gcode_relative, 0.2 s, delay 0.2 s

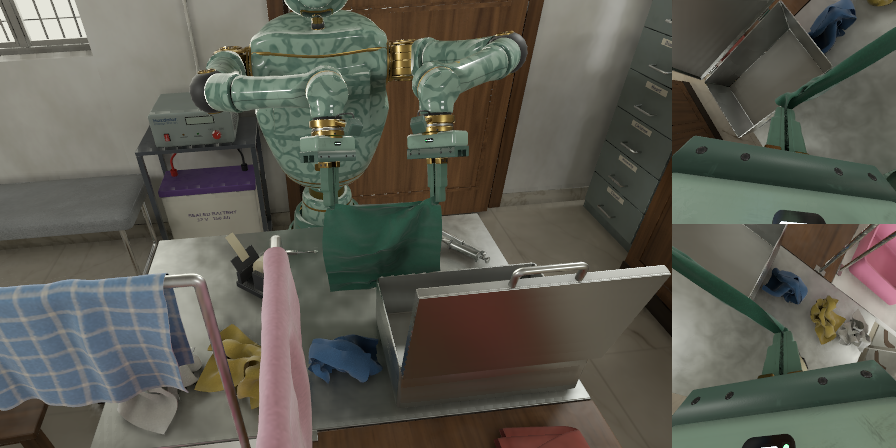R 624 18 275, 48 0 -88, 65 -67 35, 2. L 626 227 275, 49 0 -87, -65 -67 -36, 2. Base. Camera 1381 25 769, -81 0 -59, 3 100 -3

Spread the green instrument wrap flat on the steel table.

T1 G91 G1 X-0.1 Y0.1 Z0.3 A0.1 B-0.1 C0.0 S4.1
T2 G91 G1 X0.5 Y-0.4 Z-0.2 A0.0 B0.0 C0.0 S0.1
